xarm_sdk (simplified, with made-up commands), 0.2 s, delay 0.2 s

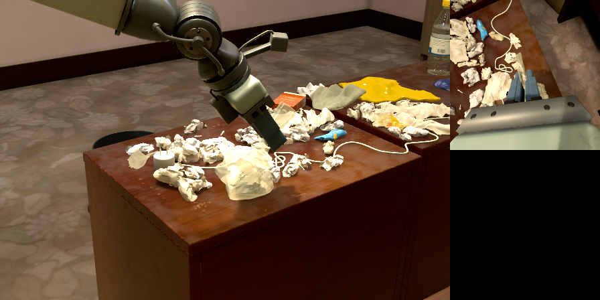R 144 -849 531, 15 -54 -83, -95 -31 3, 10. Camera -736 -714 927, 90 -6 -43, -7 -100 0
arm.set_servo_cartesian([144.2, -849.4, 531.1, 178.0, -34.1, -70.8])
arm.set_gripper_position(86)

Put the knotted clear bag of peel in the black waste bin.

arm.set_servo_cartesian([144.2, -849.3, 531.0, 178.0, -34.0, -70.9])
arm.set_gripper_position(59)
